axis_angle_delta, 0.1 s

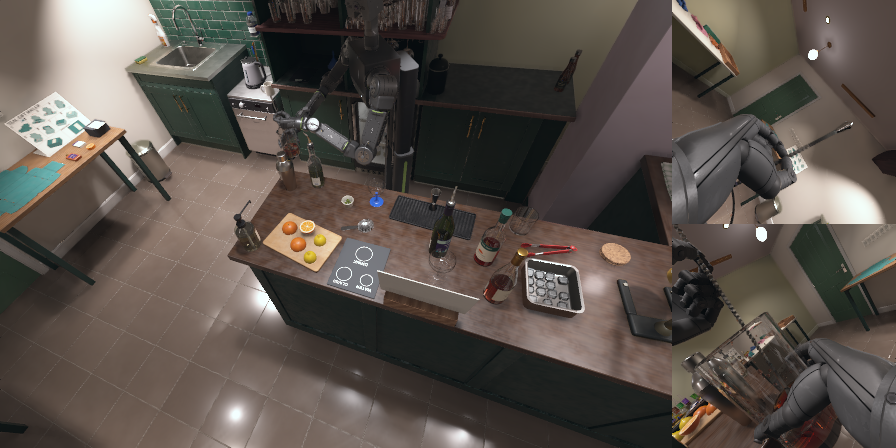R 522 -17 109, 10 98 -18, 100 -9 3, 81, tips 12 -9 103, 17 91 103, 2 90 106, -12 89 103, -23 88 85. L 547 -36 280, 43 -87 23, -90 -44 4, 0, tips 15 -33 91, 16 -46 91, 5 -38 54, -9 -36 47, -18 -35 43. Base. Camera 537 1416 1141, -8 -61 -79, -96 26 -10

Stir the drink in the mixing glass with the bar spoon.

right position: 0.0 0.0 0.1; rotation: -0.69 -0.72 0.07 0.1; gripper: 7.2; thumb: 0.1 3.6 0.0; index: 0.0 -2.7 0.4; middle: 0.2 -1.9 0.1; ring: 0.1 -1.3 0.2; little: 0.0 0.0 0.0
left position: -0.1 0.0 0.0; gripper: 0.1; thumb: 0.1 -0.4 -0.1; index: 0.1 0.4 -0.2; middle: 0.0 0.0 0.0; ring: 0.0 0.0 0.0; little: 0.0 0.0 0.0
